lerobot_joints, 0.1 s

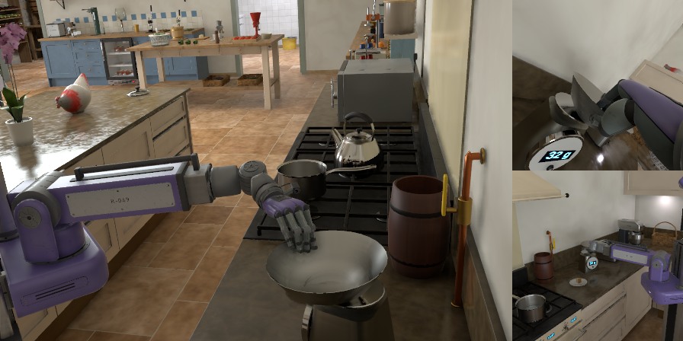R joints 35 94 36 -70 -62 77, 468 -507 1129, -5 -61 -79, -7 -79 61, 0, tips 18 45 120, 21 59 122, 4 59 123, -12 59 119, -27 58 108. Torso joints 681. Camera -102 -1290 1661, 47 81 -35, 85 -53 -7
{"j1.pos": 35.1, "j2.pos": 94.3, "j3.pos": 35.6, "j4.pos": -70.3, "j5.pos": -62.3, "j6.pos": 76.6, "grip.pos": 0, "thumb_x.pos": 17.5, "thumb_y.pos": 44.8, "thumb_z.pos": 120.1, "index_x.pos": 21.4, "index_y.pos": 59.3, "index_z.pos": 122.0, "middle_x.pos": 4.0, "middle_y.pos": 59.1, "middle_z.pos": 122.7, "ring_x.pos": -11.8, "ring_y.pos": 58.8, "ring_z.pos": 119.0, "little_x.pos": -27.0, "little_y.pos": 57.9, "little_z.pos": 107.6, "t1.pos": 680.8}

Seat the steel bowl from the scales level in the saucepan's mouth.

{"j1.pos": 34.7, "j2.pos": 95.7, "j3.pos": 35.5, "j4.pos": -72.5, "j5.pos": -62.6, "j6.pos": 76.4, "grip.pos": 0, "thumb_x.pos": 20.5, "thumb_y.pos": 77.8, "thumb_z.pos": 97.1, "index_x.pos": 19.6, "index_y.pos": 36.5, "index_z.pos": 113.1, "middle_x.pos": 4.5, "middle_y.pos": 43.9, "middle_z.pos": 115.8, "ring_x.pos": -11.3, "ring_y.pos": 53.3, "ring_z.pos": 117.2, "little_x.pos": -27.5, "little_y.pos": 55.0, "little_z.pos": 106.6, "t1.pos": 681.0}
